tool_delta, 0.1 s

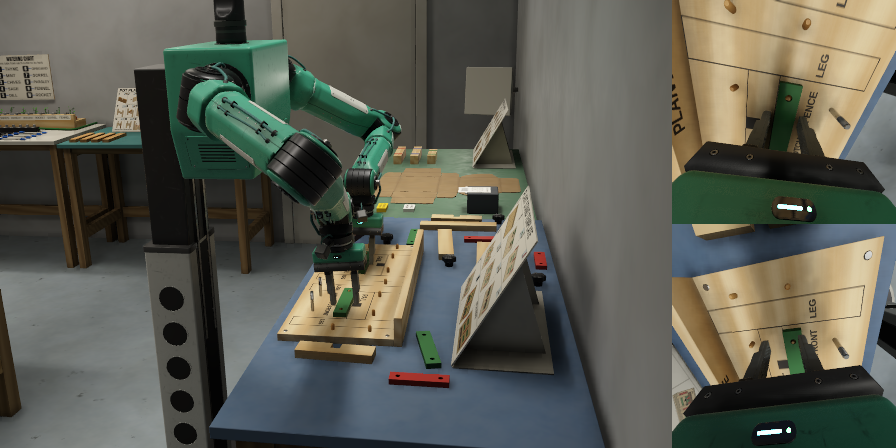R -2 623 1509, 8 100 -1, -98 8 17, 41. L 46 642 1825, -1 100 -1, -98 0 18, 40. Base. Camera 681, -1 29 96, 100 3 0

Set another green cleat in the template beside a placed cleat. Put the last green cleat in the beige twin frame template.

R527458477498501494503 L475491486500499500500 B500500500
